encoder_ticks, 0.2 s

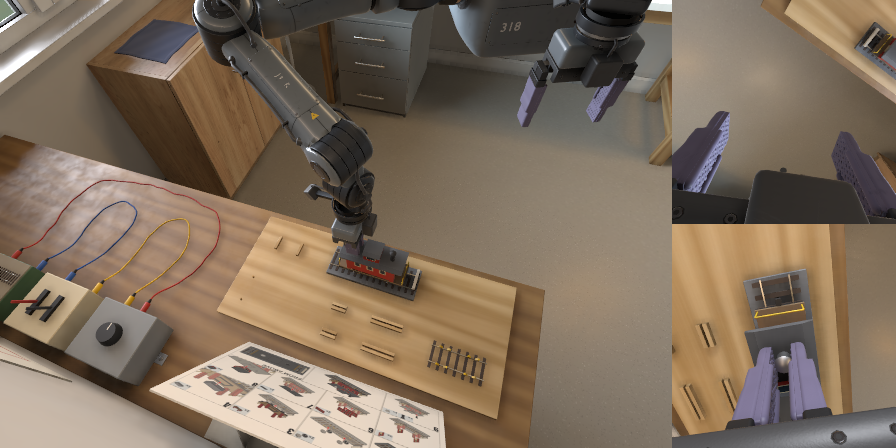R joints 94 74 -114 118 -71 -8 65, 364 -383 917, 0 1 -100, -93 38 0, 15. L joints 141 4 -104 113 -58 42 -154, 316 -55 1202, 0 0 -100, 0 -100 0, 94. Torso joints 619. Base. Camera 773 -367 1611, -56 -7 -83, 1 100 -9
3115,2886,751,3394,1238,1954,2788,15,3649,2089,868,3337,1394,2527,295,94,619,0,0,2048

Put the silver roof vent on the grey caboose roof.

3114,2885,750,3394,1239,1953,2788,0,3650,2090,868,3337,1394,2527,295,94,619,0,0,2048
